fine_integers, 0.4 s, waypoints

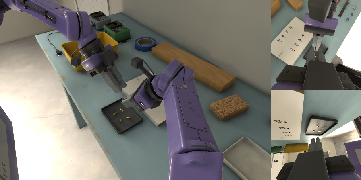R 465 40 887, -36 61 -70, -84 -54 -3, 4. L 451 62 943, 29 -50 -81, -87 -50 0, 14. Camera 282 -367 1332, 35 66 -66, 87 -50 -4
46495,3961,88737,-22726,12287,9220,364,45131,6223,94302,23641,-13697,7578,1395

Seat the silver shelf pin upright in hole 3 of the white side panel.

46443,3883,88850,-22240,12881,9602,10,45620,5412,91342,23830,-13802,7268,1395
